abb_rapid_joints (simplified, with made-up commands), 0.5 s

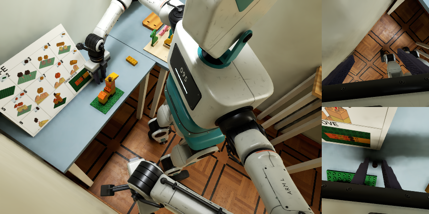R joints 67 72 -93 112 -107 69 -86, 372 -353 19, 0 0 -100, -77 -64 0, 37. L joints -31 131 31 126 116 -66 52, 355 261 235, 0 0 -100, 0 -100 0, 128. Torso joints 392. Base. Camera 412 307 927, -29 -40 -87, -93 33 16
T_ROB_R: MoveAbsJ [66.5,71.8,-93.3,111.9,-107.4,69.4,-86.0], v10, fine, tool0;
T_ROB_R: g_MoveTo 37.4;
T_ROB_L: MoveAbsJ [-30.5,130.5,31.4,126.4,115.6,-66.0,52.5], v10, fine, tool0;
T_ROB_L: g_MoveTo 128.0;
Set_torso [391.6];
Set_base [0.0,0.0,0.0];

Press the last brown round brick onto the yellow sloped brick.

T_ROB_R: MoveAbsJ [67.1,72.1,-92.9,112.5,-107.0,70.1,-85.9], v10, fine, tool0;
T_ROB_R: g_MoveTo 0.4;
